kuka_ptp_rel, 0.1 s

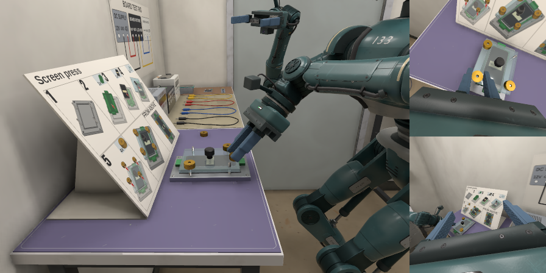R joints 58 34 -17 136 -126 75 22, 438 -96 343, 76 65 -7, 65 -75 13, 110. L joints 98 60 -100 125 -130 76 82, 504 252 67, 65 12 -75, 17 -98 0, 25. Torso joints 276. Base. Camera 543 748 304, 5 -93 -37, -100 -4 -4

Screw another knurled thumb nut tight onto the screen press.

L: PTP_REL {A1 -0.18, A2 -0.16, A3 0.06, A4 -0.70, A5 0.00, A6 -0.38, A7 -0.39}
L: GRIP(18.9)
